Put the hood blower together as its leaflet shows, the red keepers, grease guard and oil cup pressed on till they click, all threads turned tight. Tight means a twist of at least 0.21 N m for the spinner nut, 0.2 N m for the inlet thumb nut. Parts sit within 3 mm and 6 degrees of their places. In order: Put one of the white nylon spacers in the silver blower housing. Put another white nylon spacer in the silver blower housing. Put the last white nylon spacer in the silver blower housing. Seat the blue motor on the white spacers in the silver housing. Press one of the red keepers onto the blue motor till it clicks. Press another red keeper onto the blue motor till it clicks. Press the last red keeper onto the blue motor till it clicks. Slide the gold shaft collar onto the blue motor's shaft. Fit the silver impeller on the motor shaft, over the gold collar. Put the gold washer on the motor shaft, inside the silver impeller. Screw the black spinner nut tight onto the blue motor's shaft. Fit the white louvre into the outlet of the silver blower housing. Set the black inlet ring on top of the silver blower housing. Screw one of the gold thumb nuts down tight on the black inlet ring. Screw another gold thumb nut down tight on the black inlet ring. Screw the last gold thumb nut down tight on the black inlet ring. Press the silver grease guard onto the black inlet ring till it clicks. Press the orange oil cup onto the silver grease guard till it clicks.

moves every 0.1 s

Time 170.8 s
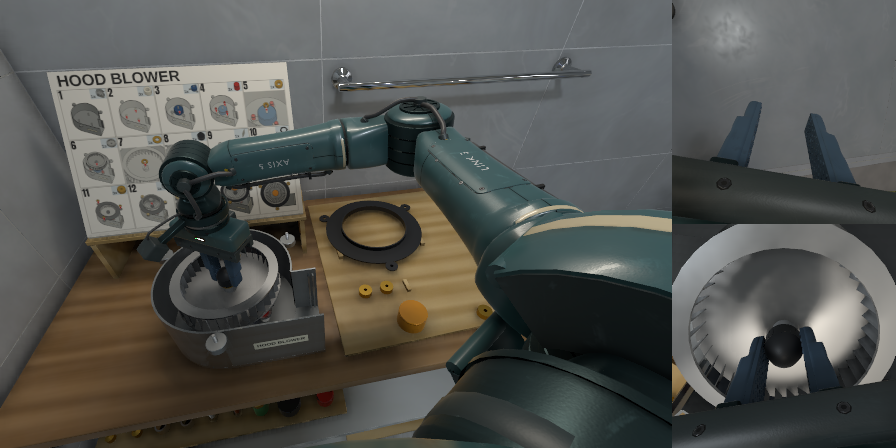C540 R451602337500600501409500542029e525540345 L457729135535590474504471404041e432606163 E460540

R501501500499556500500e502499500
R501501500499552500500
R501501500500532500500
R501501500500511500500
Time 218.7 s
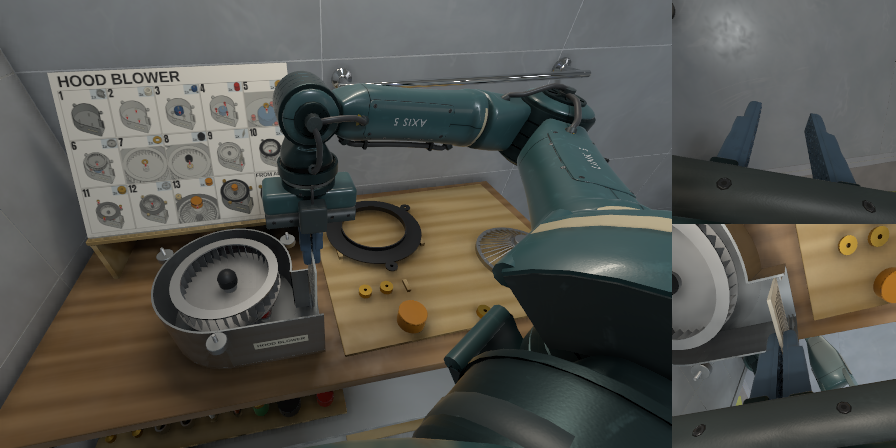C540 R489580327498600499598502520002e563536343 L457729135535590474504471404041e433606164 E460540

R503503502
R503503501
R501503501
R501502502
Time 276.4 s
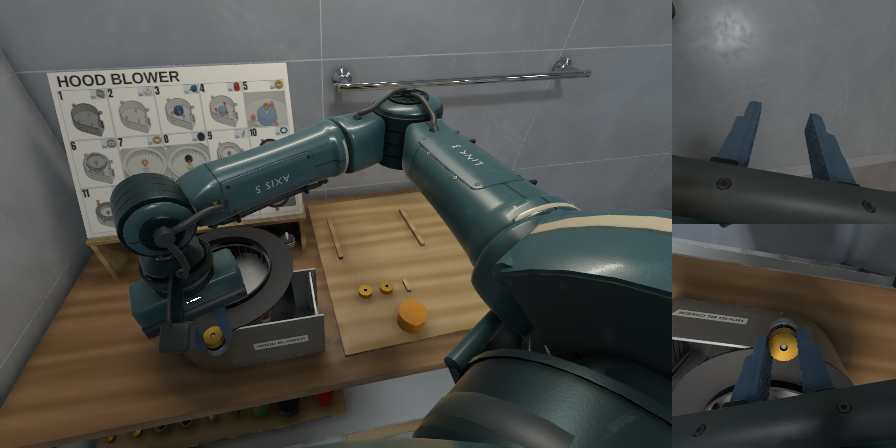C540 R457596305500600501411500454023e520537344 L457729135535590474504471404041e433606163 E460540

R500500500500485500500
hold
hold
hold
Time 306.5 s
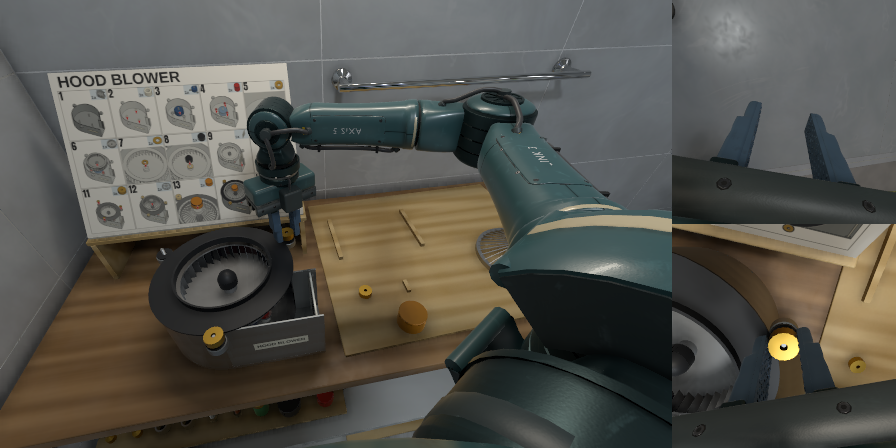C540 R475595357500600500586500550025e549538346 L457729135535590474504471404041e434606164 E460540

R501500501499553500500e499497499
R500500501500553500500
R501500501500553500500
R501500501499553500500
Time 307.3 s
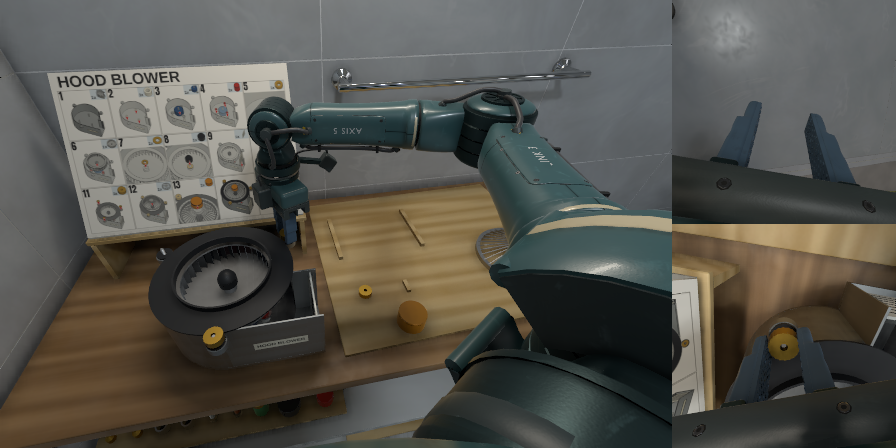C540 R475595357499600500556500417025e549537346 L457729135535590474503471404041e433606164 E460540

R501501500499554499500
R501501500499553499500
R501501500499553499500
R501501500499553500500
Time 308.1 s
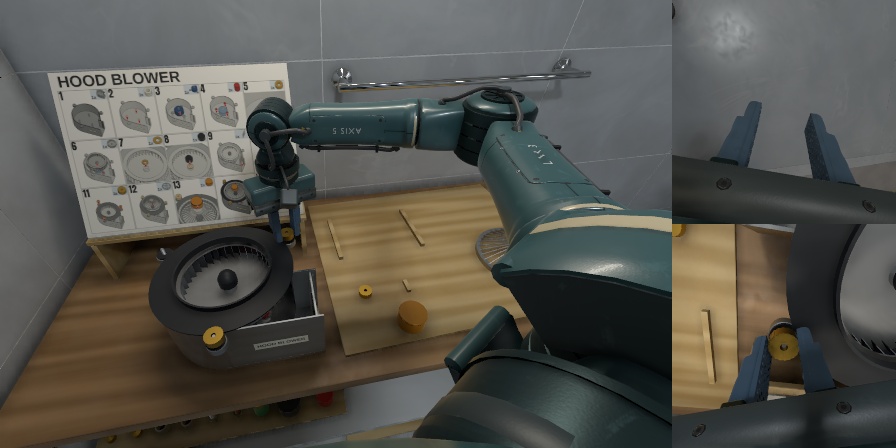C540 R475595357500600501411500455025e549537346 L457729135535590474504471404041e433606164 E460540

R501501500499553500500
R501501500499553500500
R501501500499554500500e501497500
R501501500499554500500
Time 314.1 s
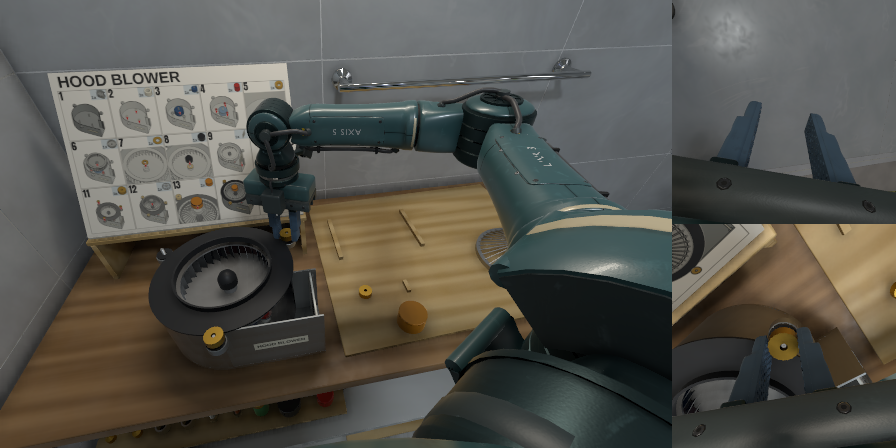C540 R475596357500600500596500472025e549538346 L457729135535590474504471404041e434606164 E460540

R501500501499552500500
R501501501499553500500
R501501501499553500500
R501501501499554499500
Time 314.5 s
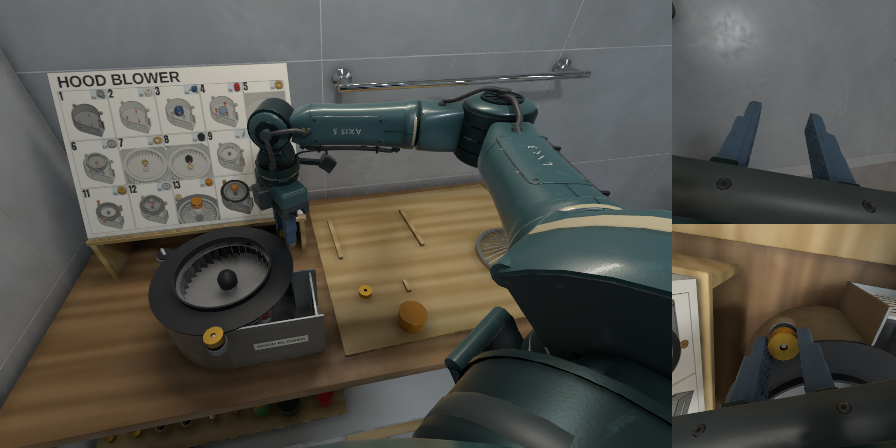C540 R475596357499600500547500412025e549538346 L457729135535590474504471404041e433606164 E460540

R501501501499553499500
R501501501499553499500e500498500
R501501500499553499500
R501501500499553500500
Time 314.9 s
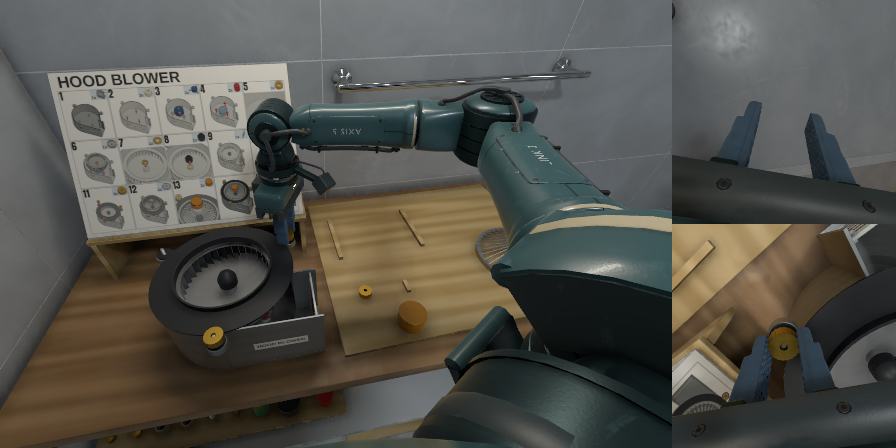C540 R475596357500600501479500402025e549537346 L457729135535590474504471404041e434606164 E460540

R501501500499553500500
R501501500499553500500
R501501500498553500500e500498499
R501501500498550500500
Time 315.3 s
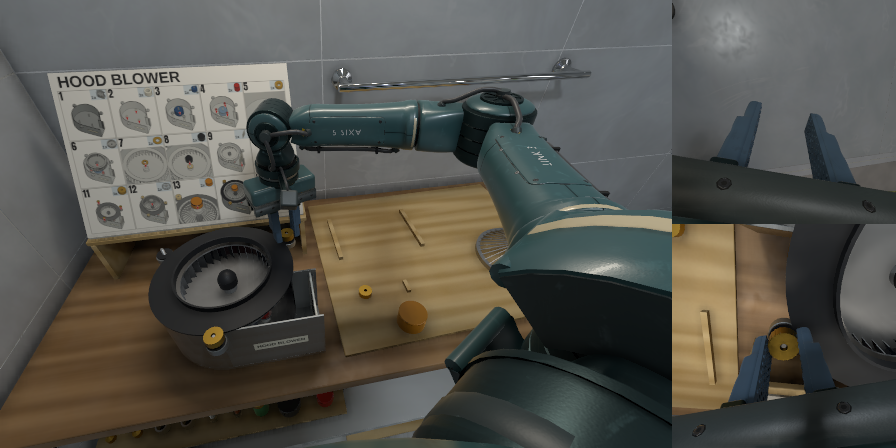C540 R475596357500600501415501447025e549537346 L457729135535590474504471404041e434606164 E460540

R501501500499538500500
R501501500499525500500
R501501500499519500500
R501501500499517500500
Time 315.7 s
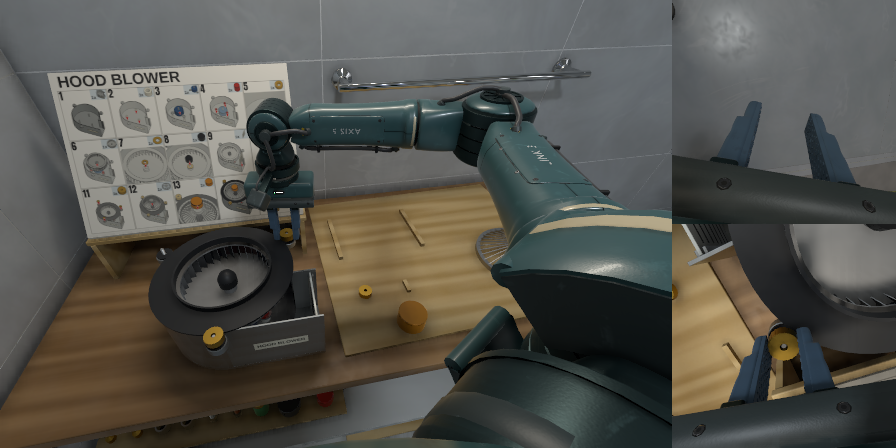C540 R475596357500600501400500499025e549537346 L457729135535590474504471404041e433606164 E460540

R501501500500517500500
R501501500500520500500
R501501500499532500500
R500501500499543500500
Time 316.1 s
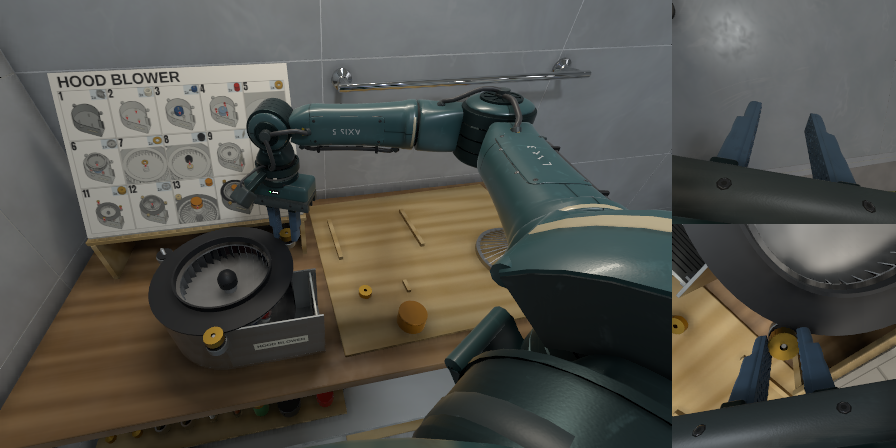C540 R475596357500600500406500534025e549538346 L457729135535590474504471404041e433606164 E460540

R500500500500494500500
hold
hold
hold
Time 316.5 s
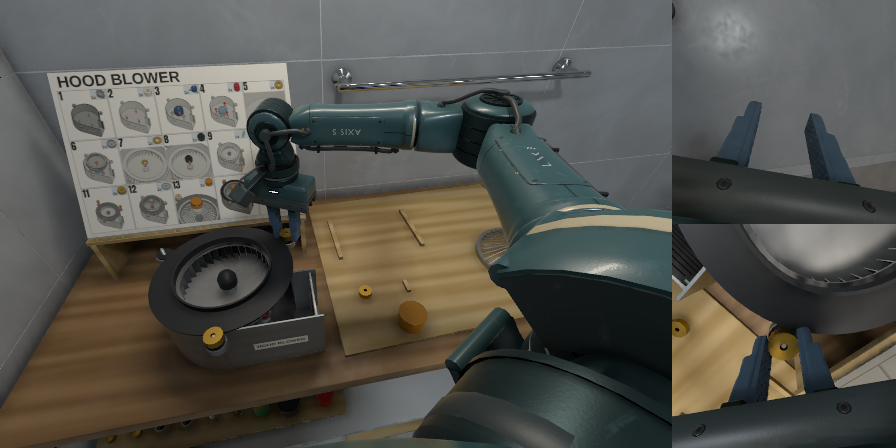C540 R475596357500600500404500529025e549538346 L457729135535590474504471404041e433606164 E460540

hold
R500500500500505500500
R500500500500510500500
R500500500500514500500
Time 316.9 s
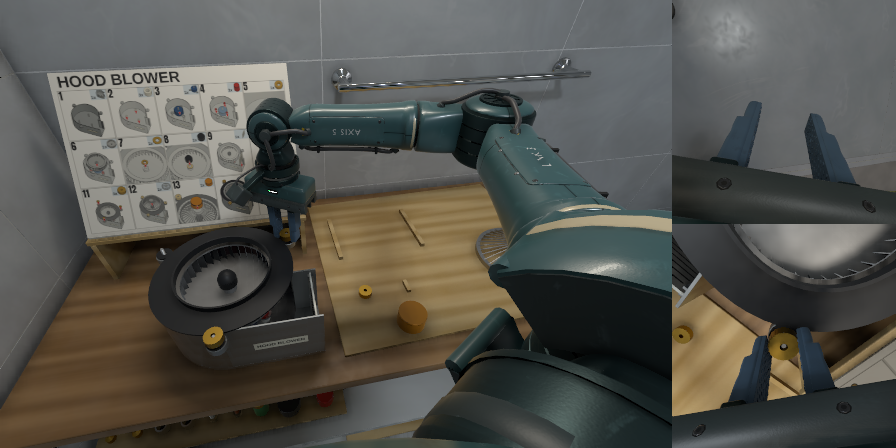C540 R475596357500600500408500538025e549538346 L457729135535590474504471404041e433606164 E460540

R500500500500517500500
R500500500500518500500
R500500500500517500500
R500500500500512500500
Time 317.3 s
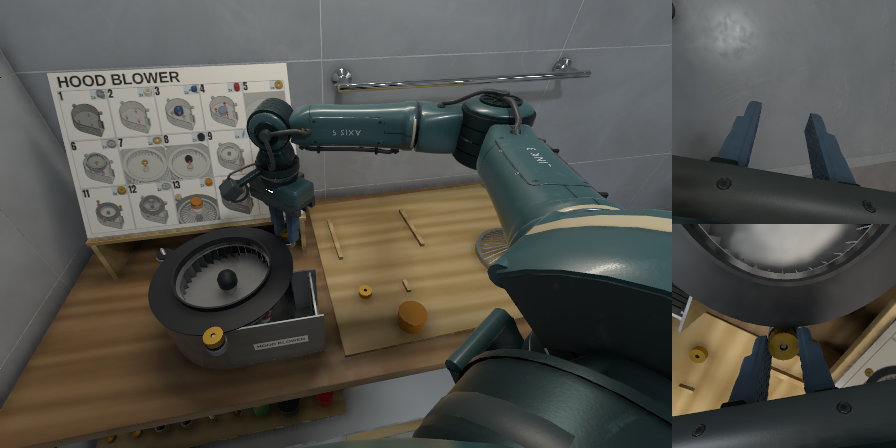C540 R475596357500600500418500558025e549538346 L457729135535590474504471404041e433606164 E460540

hold
hold
R500500500500501500510
hold
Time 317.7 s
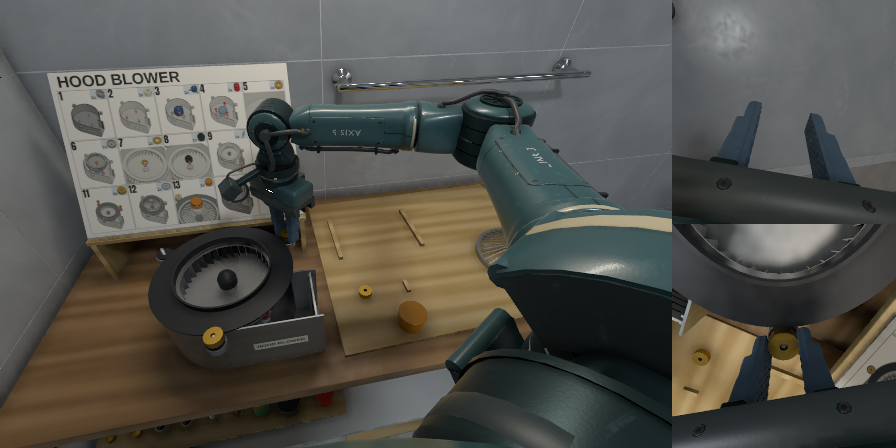C540 R475596357500600500421500561029e549538346 L457729135535590474504471404041e433606164 E460540

hold
R500500500500500500500
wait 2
R503489499500495500500
R507479498500488500500
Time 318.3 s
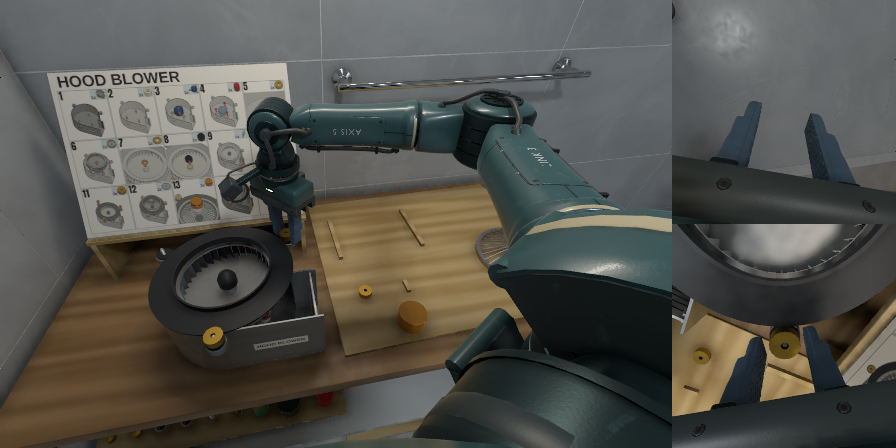C540 R476594357500600500419500559035e550538346 L457729135535590474504471404041e433606163 E460540

R514481495500477500500
R521490493500467500500e521493496
R525497492500461500500
R527502491500457500500
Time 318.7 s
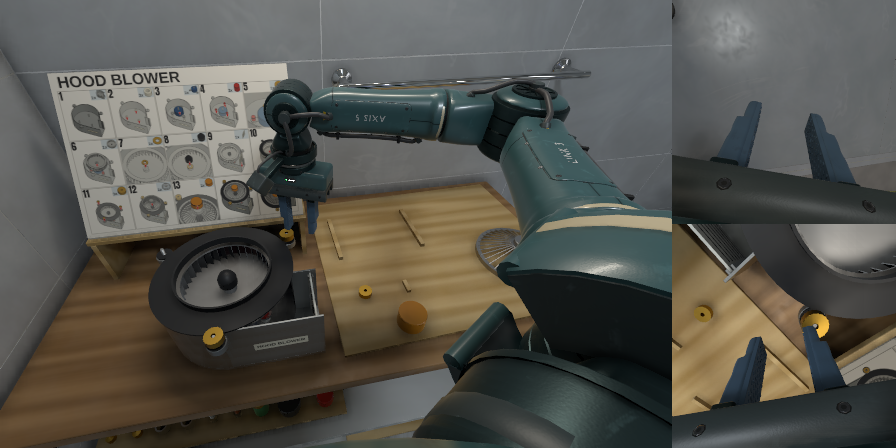C540 R484589354500600500401500517035e558535344 L457729135535590474504471404041e434606164 E460540

R527505491500456500500
R527507491500455500503
R527510490500456500500
R527512491501456499500
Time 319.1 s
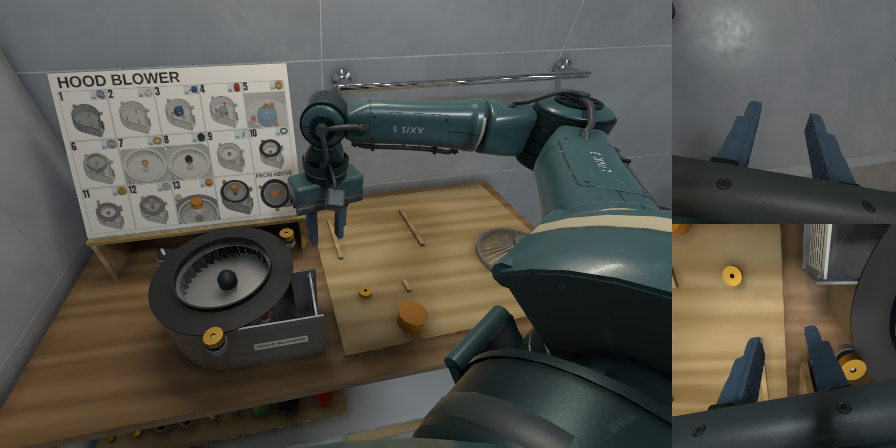C540 R496592350500600500412500452038e570537340 L457730135535590474504471404041e434606164 E460540

R527514491501456499500
R526517491500456500500
R526521492500457500500
R525524492500460499500
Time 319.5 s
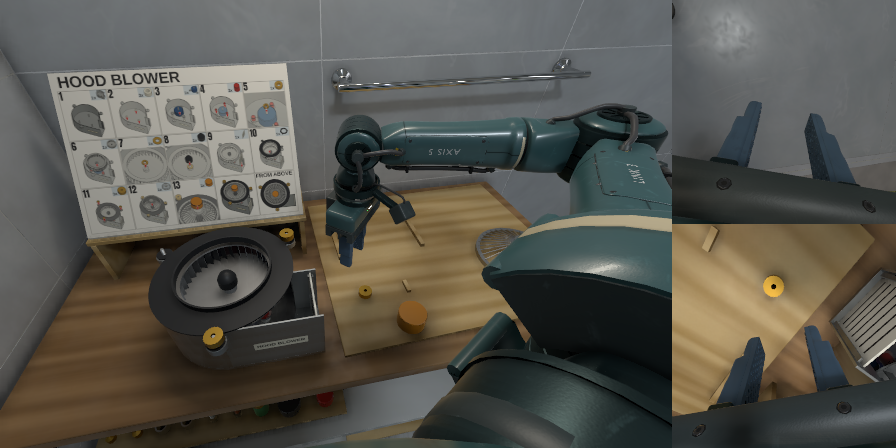C540 R507599346500600501460500408038e581539334 L457730135535590474504471404041e434606164 E460540

R519527493500469499500
R511527496500479500500
R505517498500490500500
R502505500500497500500
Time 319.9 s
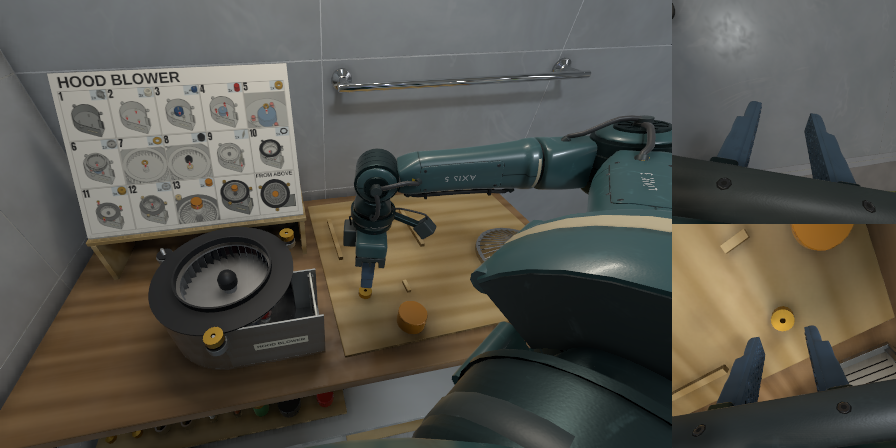C540 R513609344500600500493500400038e586541331 L457729135535590474504471404041e434606164 E460540

hold
hold
R500509500
R500518500
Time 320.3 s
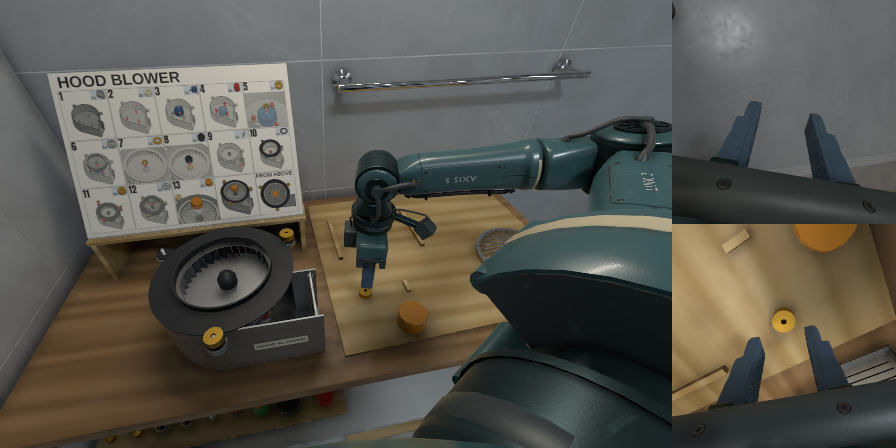C540 R513611344500600501494501400038e586541331 L457730135535590474504471404041e434606164 E460540

R500524501
R500525501e495502504
R500522500
R500516500
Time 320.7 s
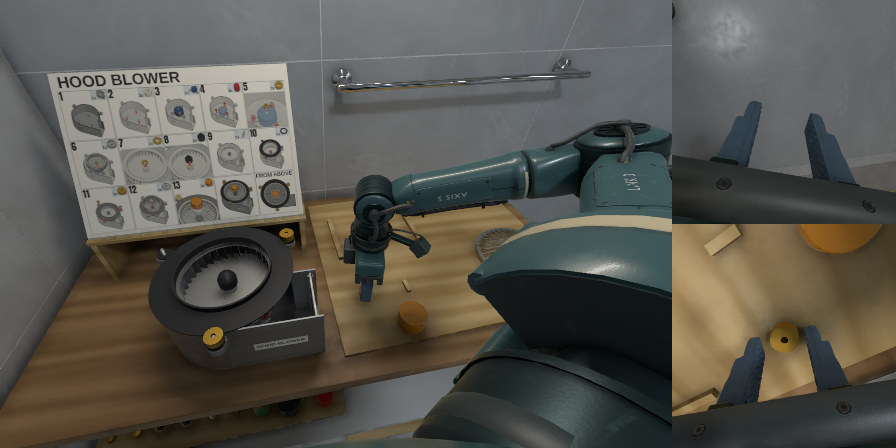C540 R513620345500600500493500400038e583543333 L457730135535590474504471404041e434606164 E460540

R500509500
R500503500
hold
hold
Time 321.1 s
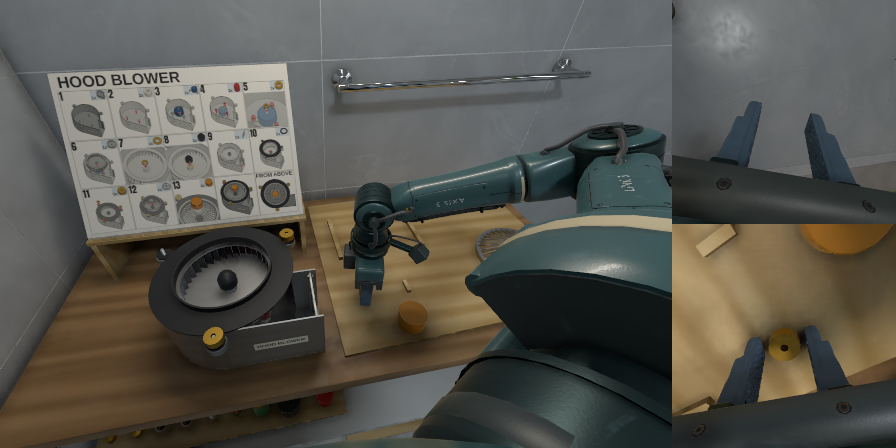C540 R513623345500600500493501400038e583543333 L457730135535590474504471404041e434606164 E460540

R500500500499501500476
hold
R500500500500500500500
hold
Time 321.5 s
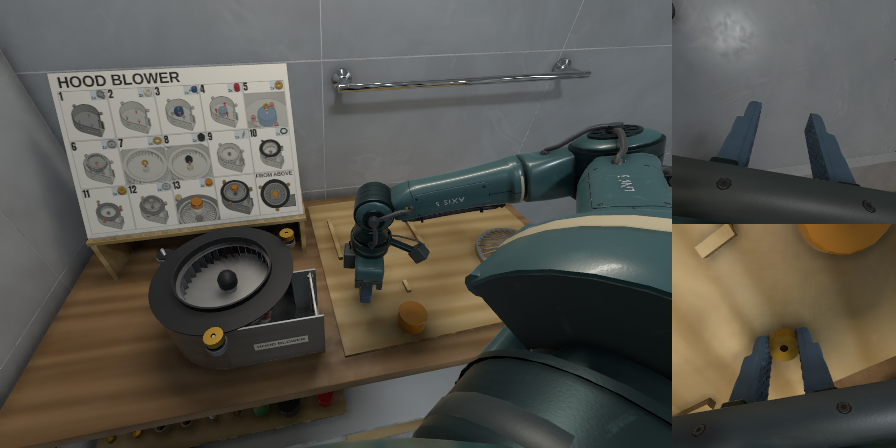C540 R513623345500600500493500400023e583543333 L457730135535590474504471404041e434606164 E460540

hold
hold
R498486500500499500500
R496472500
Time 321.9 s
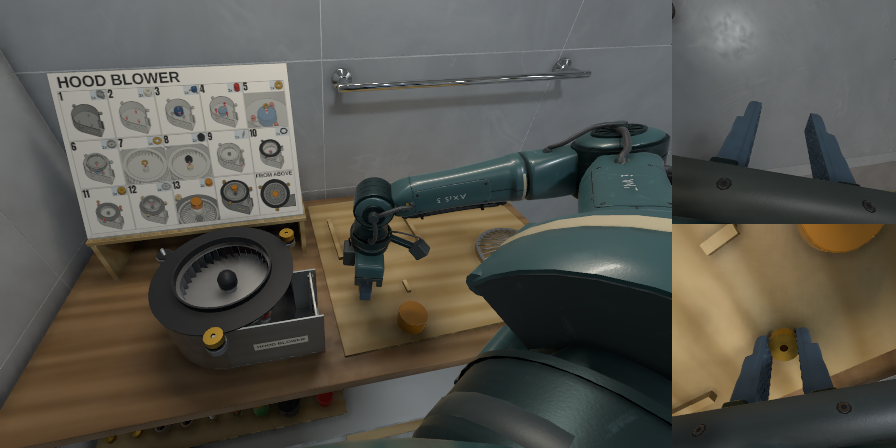C540 R513619344500600500494500400023e583543333 L457729135535590474504471404041e434606164 E460540

R490461501500497500500
R483457501500494500500
R474458501500491500500
R467463501500489500500
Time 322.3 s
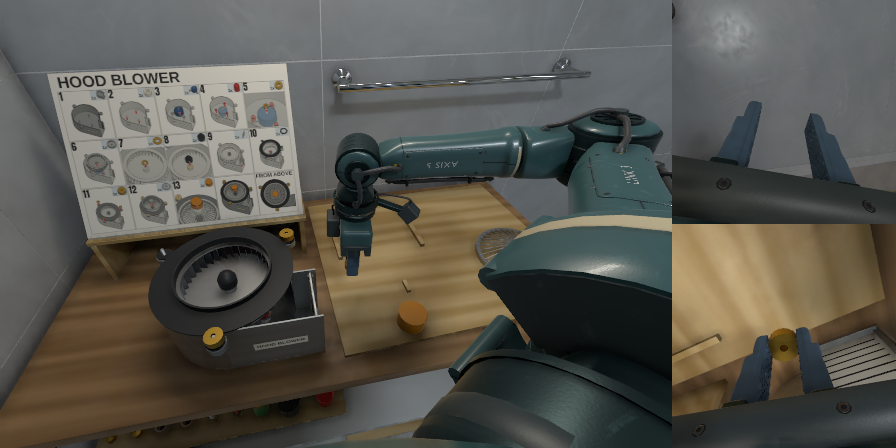C540 R504601345500600500504500400023e580540335 L457730135535590474504471404041e434606164 E460540

R461469501500487500500e464490519
R457474501500486500500
R453480502500485500500
R451484502500484500500
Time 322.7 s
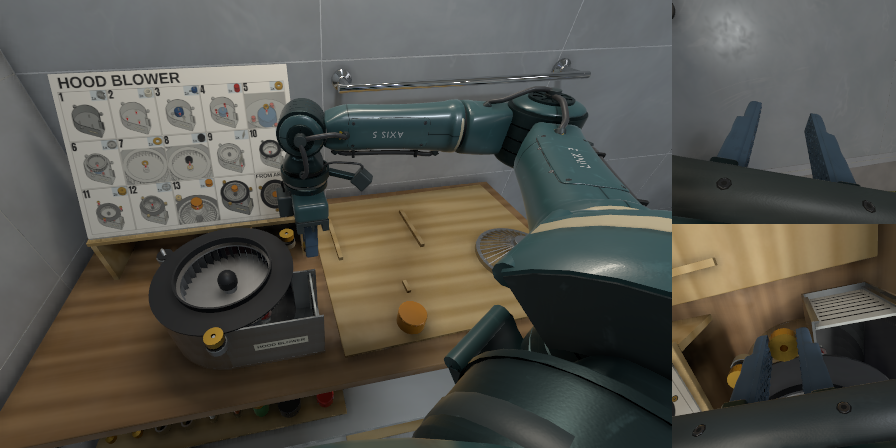C540 R485591346501600500526500403023e562537343 L457730135535590474504471404041e434607164 E460540

R451487502500484500500
R450490501500484501500
R450493501500484501500
R450494502500484501500
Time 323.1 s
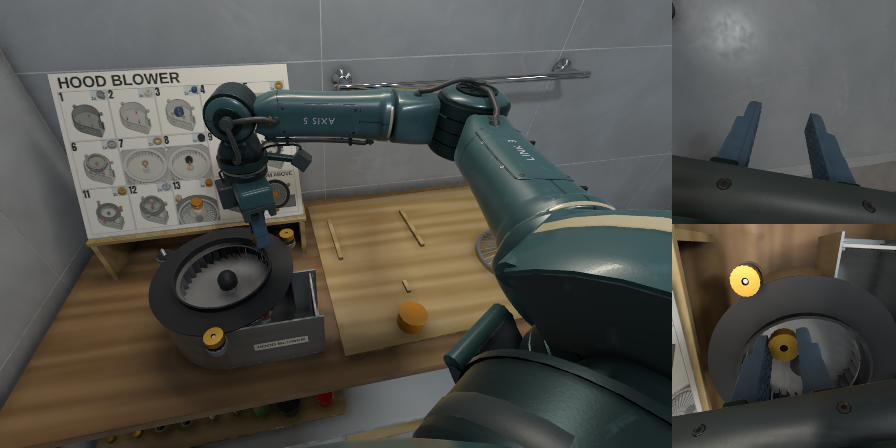C540 R466587346501600500546499411023e540535347 L457730135535590474504471404041e434607164 E460540

R449495502500483501500
R449497502501483501500
R449498503501483501500
R450499503500484500500
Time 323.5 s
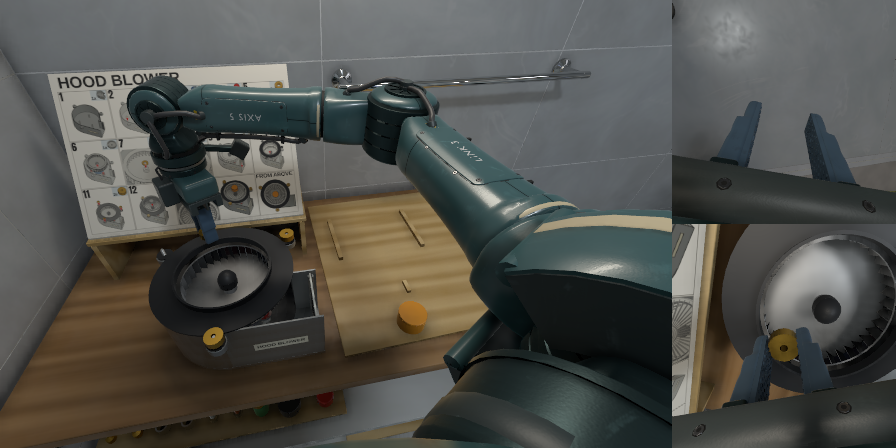C540 R440585347501600499569499428023e518534344 L457730135535590474504471404041e434607164 E460540

R451500503500484500500
R454502502501485501500
R466506502501489501500
R479509502501493501500
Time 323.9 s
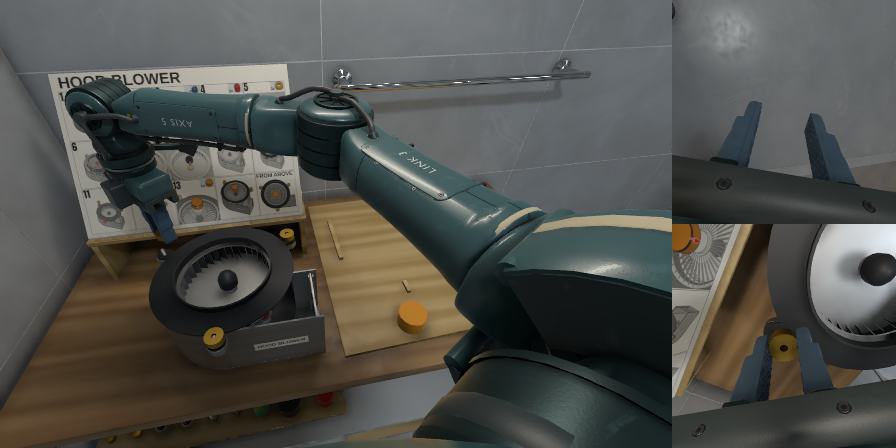C540 R424586348501600500581499442023e498535335 L457730135535590474504471404041e434607164 E460540

R490507502
hold
R500500501500500500500
hold
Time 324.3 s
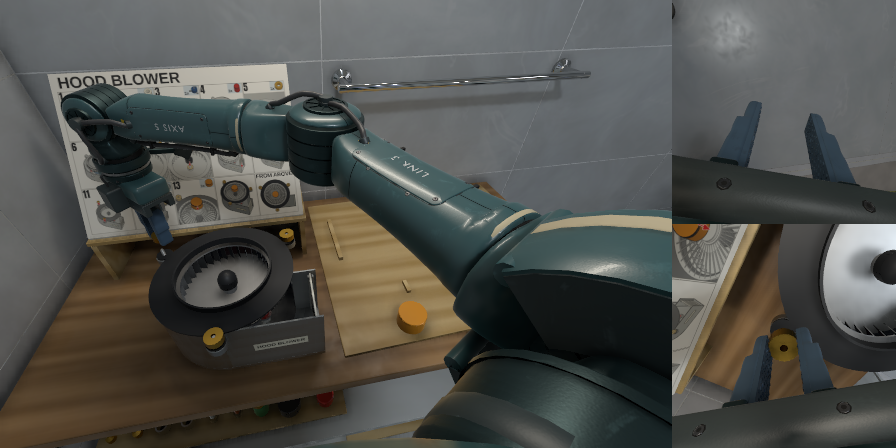C540 R422588348500600500583500444023e495535333 L457730135535590474504471404041e434607164 E460540

hold
hold
R499502499
R498505499
R498506499
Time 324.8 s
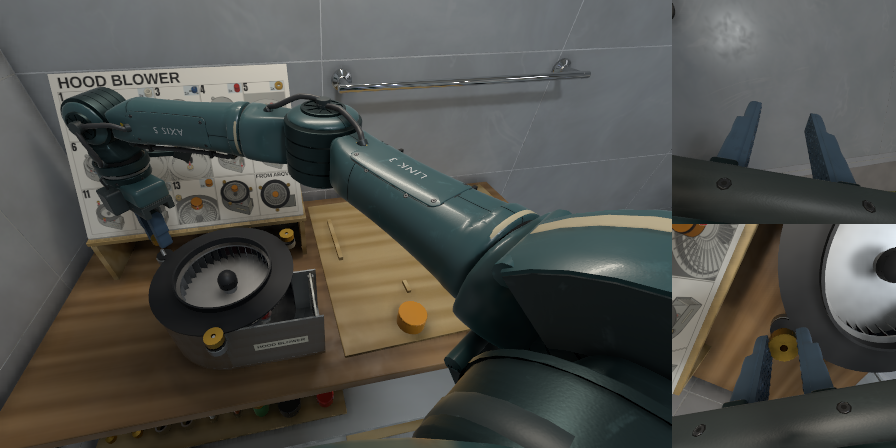C540 R421589348500600500583500444023e494536332 L457730135535590474504471404041e434607164 E460540

R498505499
R498504499
R498505499
R499505499
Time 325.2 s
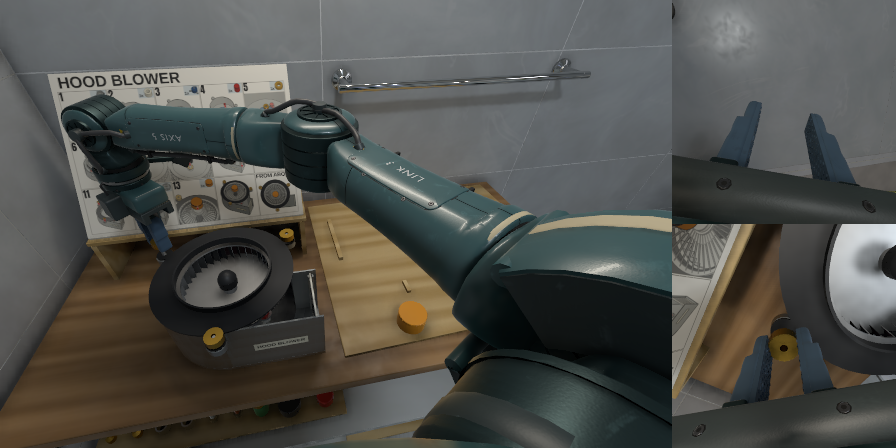C540 R420591347500600500583500444023e493537332 L457730135535590474504471404041e434607164 E460540

R500505499
R500505500
R500505500
R500505500
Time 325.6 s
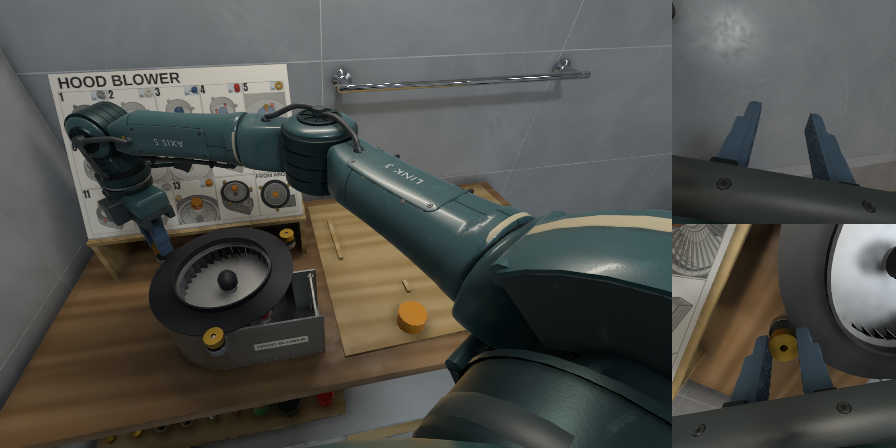C540 R420594347500600500583500444023e493538332 L457730135535590474504471404041e434607164 E460540

R500505501
R500504501
R501505501
hold
hold
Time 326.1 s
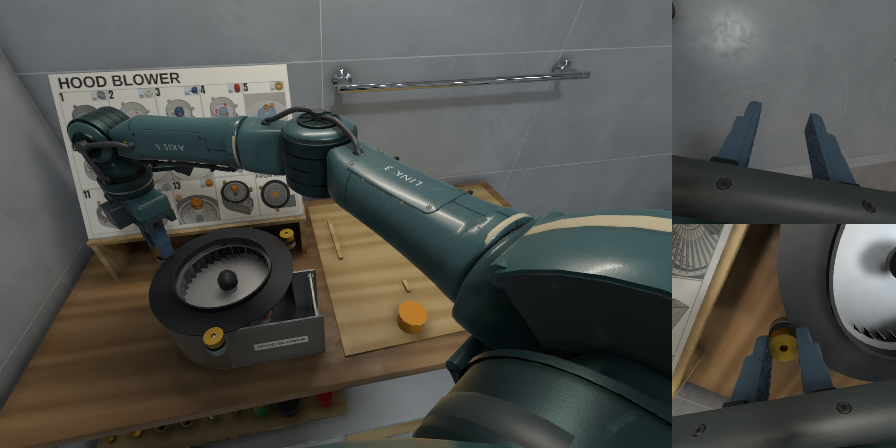C540 R420595347500600500583500444023e493539332 L457730135535590474504471404041e434607164 E460540

R501503501500511500500
R501503501500524500500
R501503501500536499500
R501503500500546499500
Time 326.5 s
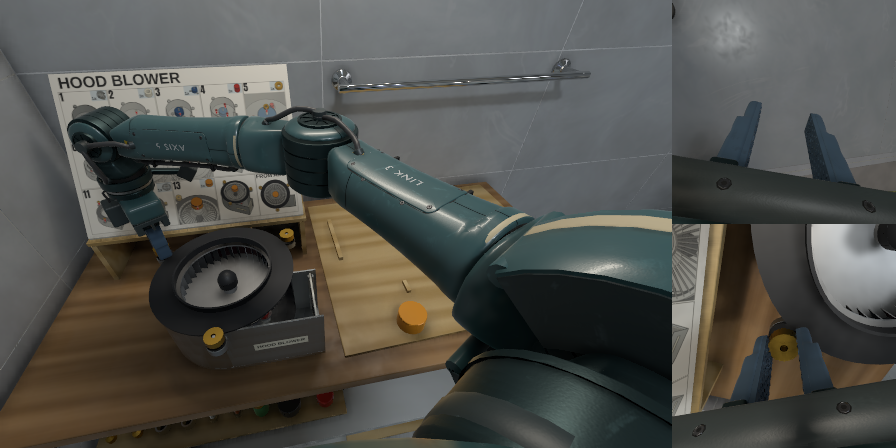C540 R420595347500600500567500426023e493539332 L457730135535590474504471404041e434607164 E460540

R501503500500550499500
R501503500499551499500
R501503500499551499500
R501502499499551499500
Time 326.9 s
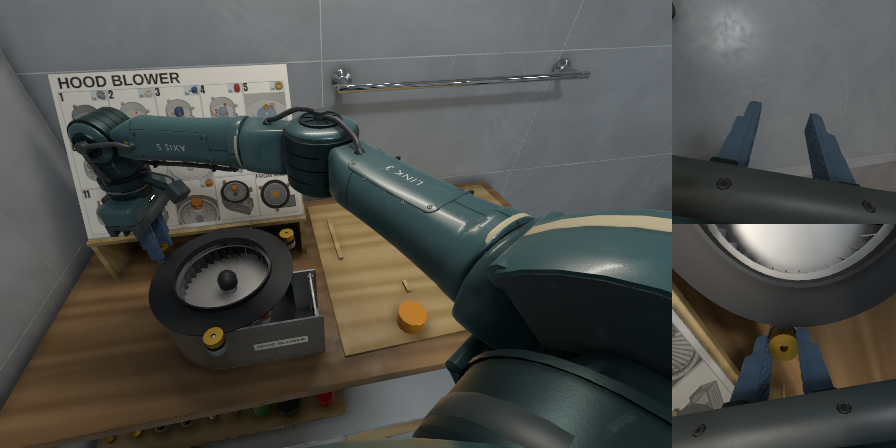C540 R420595347499600501491501400023e494539332 L457730135535590474504471404041e434607164 E460540

R501502499499552499500
R501502499498551499500
R500502499498551499500
R500502498498551499500
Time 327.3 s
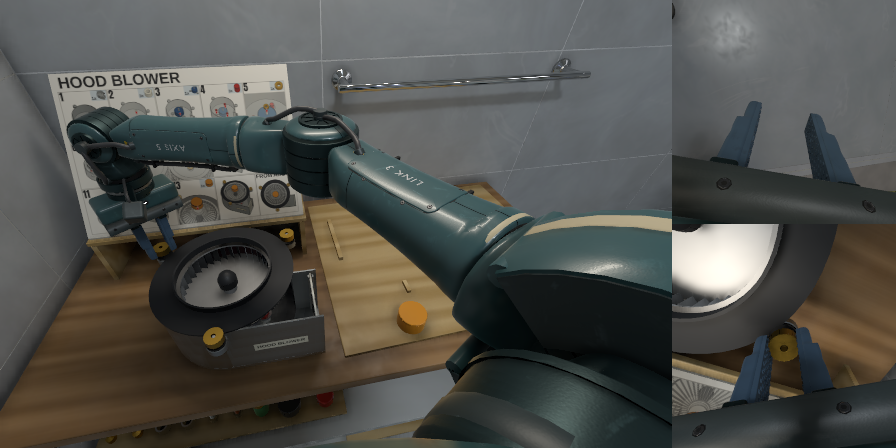C540 R420595347500600501424500435023e494539332 L457730135535590474504471404041e434607164 E460540

R500502498499551499500
R499502498499551499500e499498500
R499502498499551499500
R499501499499551499500
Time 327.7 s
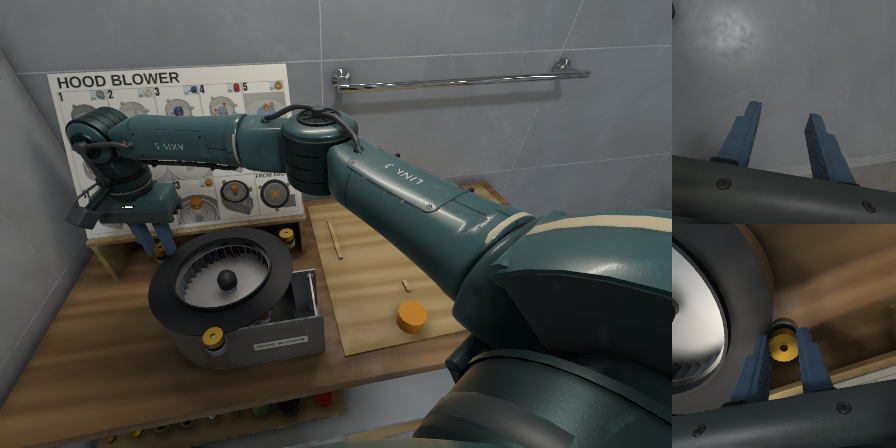C540 R420595347500600501400500506023e493538332 L457730135535590474504471404041e434606164 E460540

R499501499498551499500
R498501499499551500500
R498501499499551500500
R498501499499550500500
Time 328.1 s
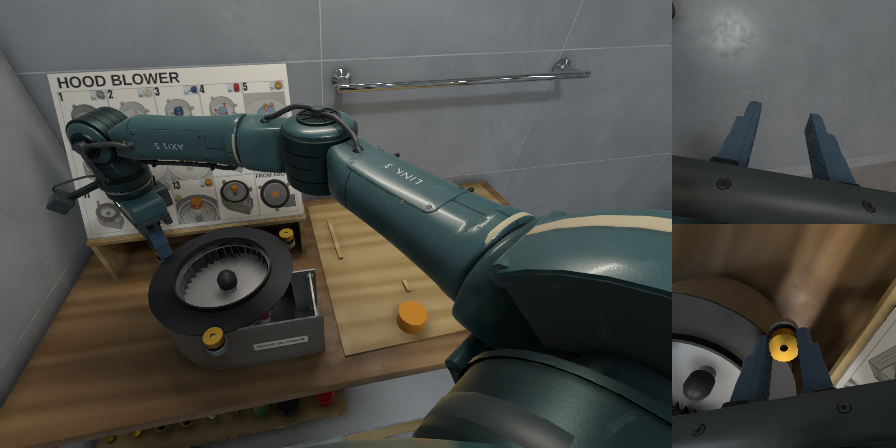C540 R420595347500600501432499573023e493538332 L457730135535590474504471404041e434606164 E460540

R498501500499551499500
R498501500499548500500
R498501500499530500500
hold
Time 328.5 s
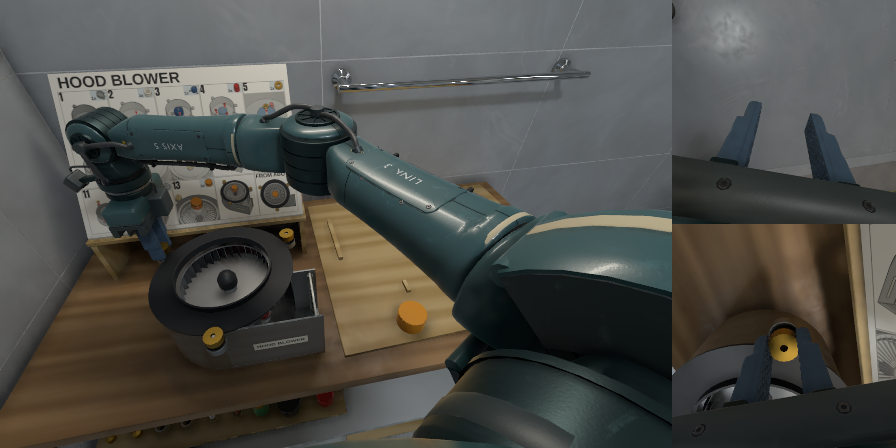C540 R420595347500600501488499599023e493538332 L456730135535590474504471404041e434606164 E460540

hold
hold
R500500500500500500500
hold
hold
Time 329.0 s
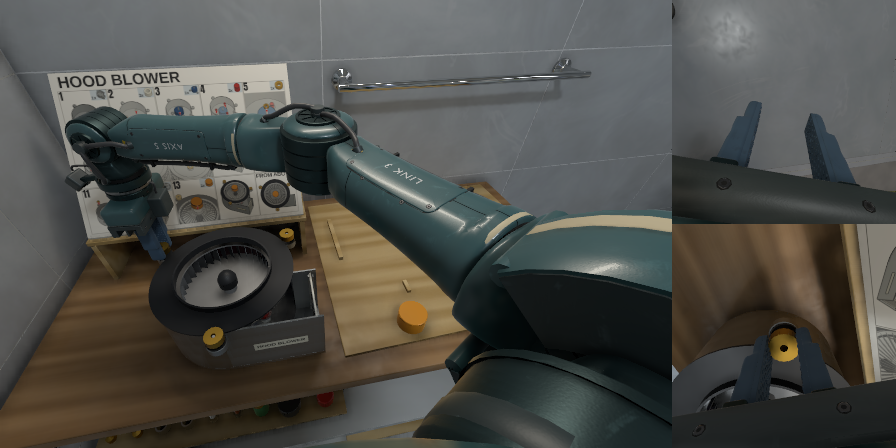C540 R420595347500600501490499599023e493538332 L457730135535590474504471404041e434606164 E460540

hold
R498501500499495500512
R498501500499487501500
R498500500500470501500
